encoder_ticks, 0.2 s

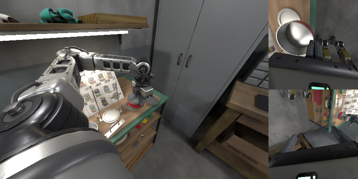R joints 141 89 -85 124 -35 103 -127, 222 -260 1268, 11 52 -85, -13 85 50, 110. L joints 104 74 -106 121 -88 86 37, 362 310 1008, 0 0 -100, -15 -99 0, 3. Torso joints 463. Base. Head 49 35. Camera 97 66 1353, 54 61 -58, 75 -66 0
3657,3056,1085,3462,1651,3221,608,110,3232,2891,844,3422,1047,3027,2472,3,463,0,0,2048,2601,2452

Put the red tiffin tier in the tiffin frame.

3657,3056,1084,3462,1649,3220,606,110,3232,2889,844,3421,1046,3028,2472,0,463,-55,0,2046,2600,2452
